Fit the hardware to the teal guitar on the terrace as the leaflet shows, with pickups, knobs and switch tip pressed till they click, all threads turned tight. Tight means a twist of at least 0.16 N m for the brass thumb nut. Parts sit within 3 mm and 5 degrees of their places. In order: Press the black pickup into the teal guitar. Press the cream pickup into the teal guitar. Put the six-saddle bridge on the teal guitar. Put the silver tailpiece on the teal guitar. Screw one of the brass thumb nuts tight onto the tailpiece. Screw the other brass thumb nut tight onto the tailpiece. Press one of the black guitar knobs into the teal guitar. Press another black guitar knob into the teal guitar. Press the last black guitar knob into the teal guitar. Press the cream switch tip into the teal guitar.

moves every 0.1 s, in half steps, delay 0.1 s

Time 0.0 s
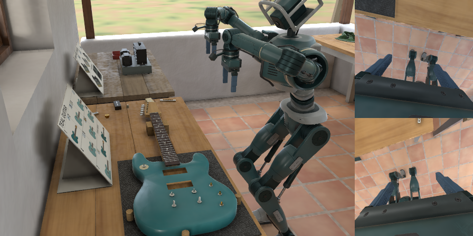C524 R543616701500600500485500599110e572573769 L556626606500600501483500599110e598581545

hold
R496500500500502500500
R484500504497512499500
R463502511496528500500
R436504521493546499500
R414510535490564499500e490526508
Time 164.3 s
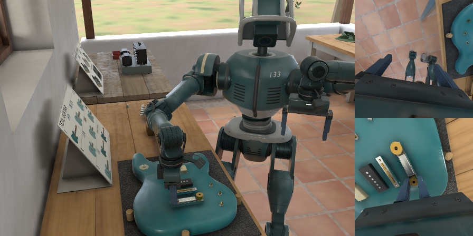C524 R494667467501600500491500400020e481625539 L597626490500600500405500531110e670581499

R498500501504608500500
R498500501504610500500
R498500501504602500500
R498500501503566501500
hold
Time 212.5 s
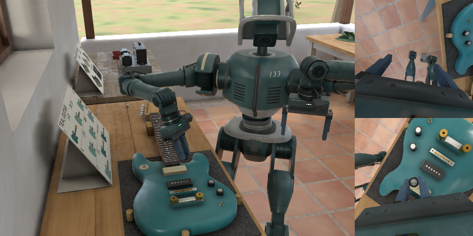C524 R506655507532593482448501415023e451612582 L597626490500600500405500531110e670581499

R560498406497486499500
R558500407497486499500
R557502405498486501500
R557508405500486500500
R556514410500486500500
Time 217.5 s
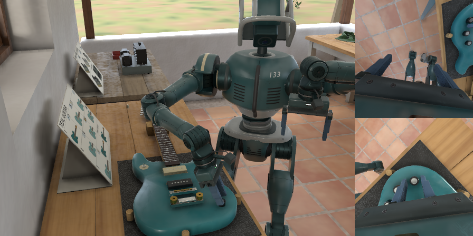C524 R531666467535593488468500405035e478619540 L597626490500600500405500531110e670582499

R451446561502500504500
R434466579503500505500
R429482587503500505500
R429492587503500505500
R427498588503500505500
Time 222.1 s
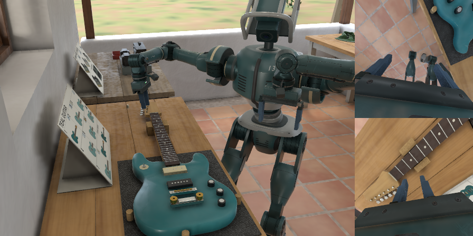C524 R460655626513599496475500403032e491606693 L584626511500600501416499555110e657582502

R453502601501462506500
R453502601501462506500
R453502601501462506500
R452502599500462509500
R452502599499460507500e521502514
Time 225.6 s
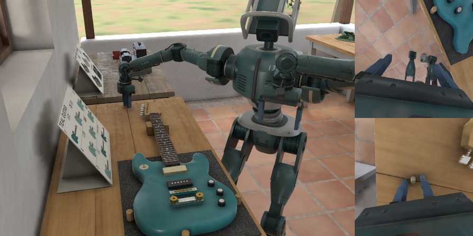C524 R430682691500600500563500422032e502610701 L584626511500600500416500555110e657581502

hold
R500500500500500500468
hold
hold
hold
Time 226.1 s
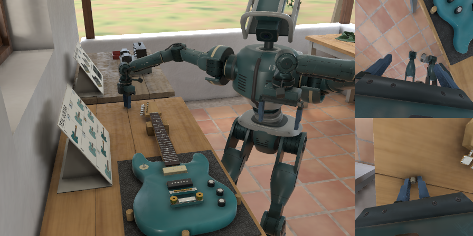C524 R430683691500600500563500422015e502610701 L584626511500600500416500555110e657581502

hold
hold
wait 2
R500466500e507500505
R501430497e512494509
R505406484500494500500e511486508 Le500502500
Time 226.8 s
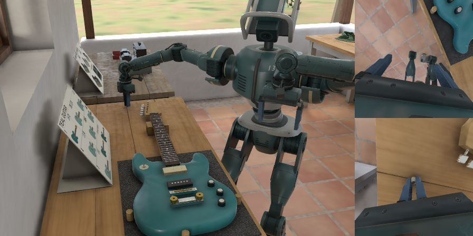C524 R430678691500600500563500422011e503610702 L584626511500600500416500555110e657582502

R509402466500488500500e506484503
R515416439502486499500
R519434419500486500500
R523458401499484498500
R524476394499484498500
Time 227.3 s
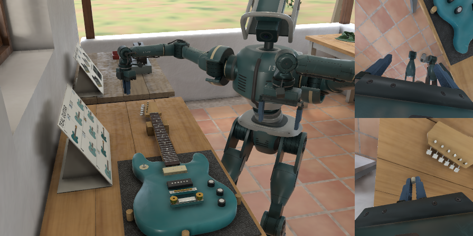C524 R434657674499600500572500430011e504606702 L584626511500600500416500555110e656582502

R524490389499486498500
R524496389500486500500e468508479
R525500391500486500500
R525500391500484500500
R525500391499484498500
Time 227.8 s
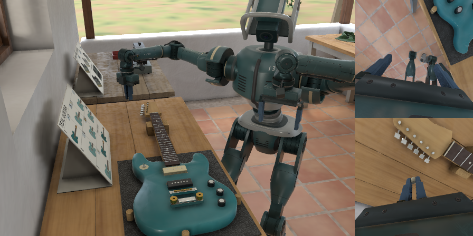C524 R439655648500600500580501439011e497607698 L584626511500600500416500555110e656582502

R524500389499486498500
R525500391498486501500
R525498391498486501500
R525498391500484500500
R524500389499484498500
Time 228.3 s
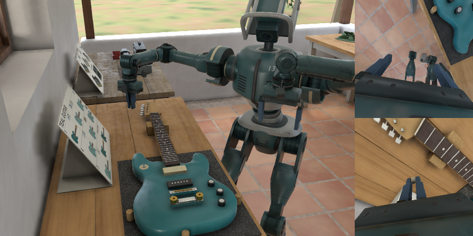C524 R446655619500600500587500451011e485607686 L584626511500600500416500555110e656582502

R524500389500486500500
R525500391498486501500
R525500391498486501500e457506414
R525498391499486498500e462502409
R524498389500486500500e470502403
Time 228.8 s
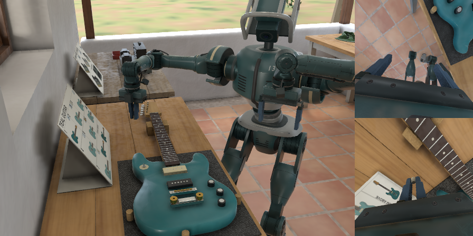C524 R452655587500600500593500464011e470610660 L584626511500600500416500555110e656582502

R524500389498484501500e476502402
R524500389498484501500
R523498392498486501500
R525498391498486501500
R524498389498486501500
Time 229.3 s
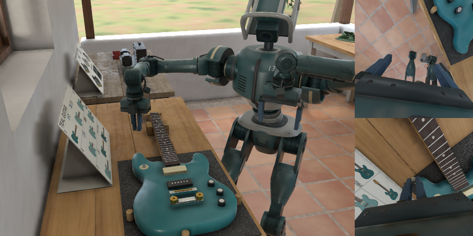C524 R458655561500600500597500475011e466610638 L584626511500600500416500555110e656582502

R524500389500486500500
R525504391500484500500
R525508391498484501500
R522514394498486501500
R517526418498490501500
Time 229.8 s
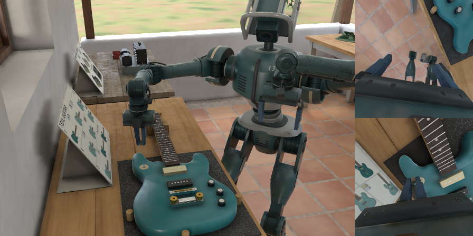C524 R465656530500600500599500490011e473610604 L584626511500600500416500555110e656582502

R511536449498492501500
R503536476
R501528493
R500518500
R498510501
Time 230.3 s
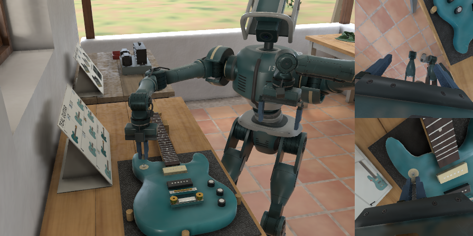C524 R466663523500600499600500493011e476612597 L584626511500600500416500555110e656582502

hold
hold
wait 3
R501510502
R503518501
R500520500
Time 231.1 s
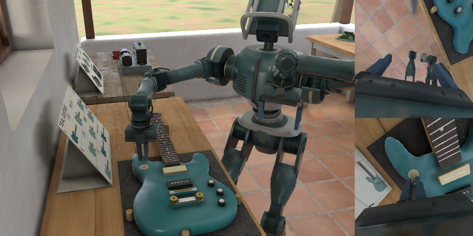C524 R466665523500600499600500493011e476613598 L584626511500600500416500555110e656582502

R500514500
R500512500
R500510500
hold
hold
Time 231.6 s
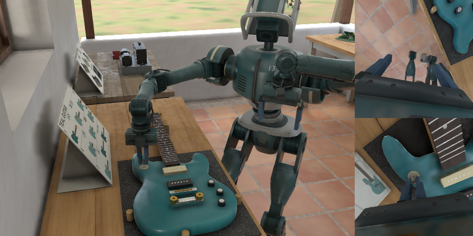C524 R466668523499600499600501493011e476615598 L584626511500600500416500555110e656582502

R501506502
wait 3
R501512502
R501518502
R501524502
R501528502
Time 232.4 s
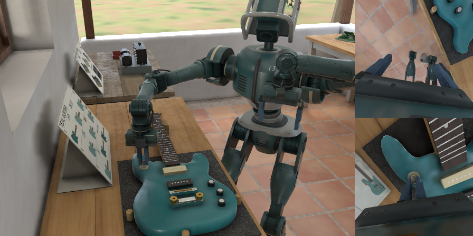C524 R466669523499600498600501493011e476615598 L584626512500600500416500555110e656582502

hold
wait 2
R501508502
R501498502
R501496502
hold
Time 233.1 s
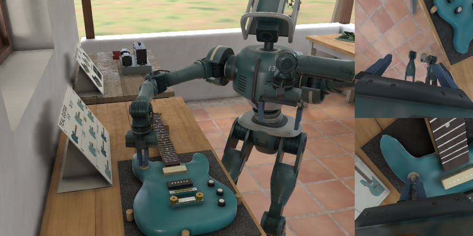C524 R466670523499600499600500494011e476616598 L584626511500600501416500555110e656582502

hold
R501496502499500498512
hold
hold
hold
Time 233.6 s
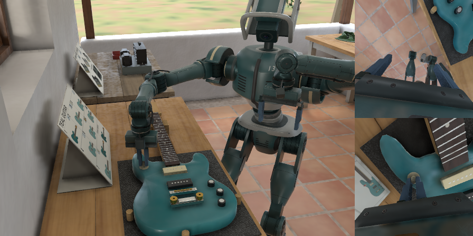C524 R466670523500600498600500494011e476616598 L584626511500600500416500555110e656582502

hold
hold
hold
hold
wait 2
R501466502
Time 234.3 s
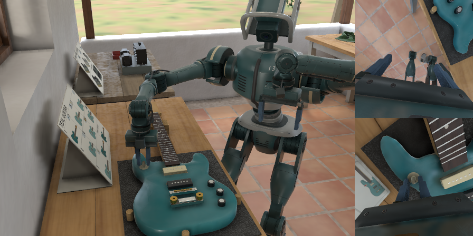C524 R466670523500600498600500493023e476616598 L584626511500600500416500555110e656582502

R504432511
R510418543501500502500
R516432575503500501500
R521448596
R525462607
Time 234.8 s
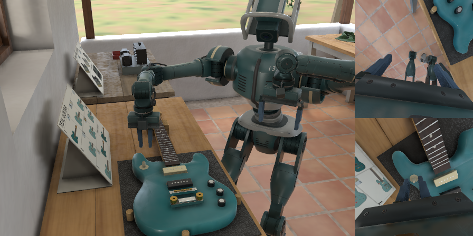C524 R469654533499600499600501493023e472610606 L584626511500600501416500555110e656582502

R526470611
R525474609e483490598
R523478601504500498500e490490590
R519482585e496490573
R512490551
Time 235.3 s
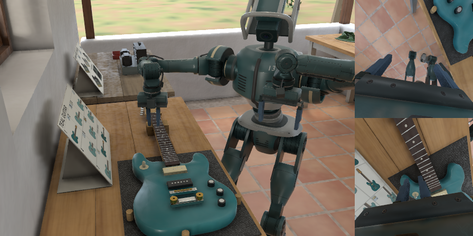C524 R476646562500600499600500493023e466607635 L584626511500600501416499555110e656582502

hold
R501500502
hold
hold
hold
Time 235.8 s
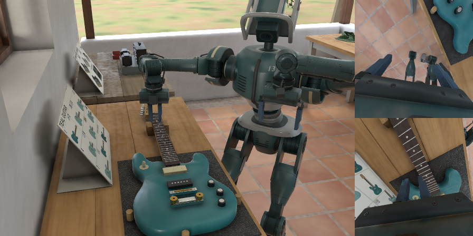C524 R476645564500600500600500493023e466607637 L584626511500600500416500555110e656582502

hold
hold
hold
hold
hold
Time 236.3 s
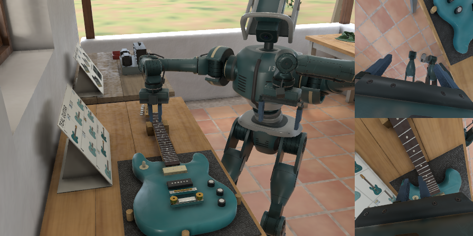C524 R476645564500600500600500493023e466607637 L584626511500600500416500555110e656582502

done
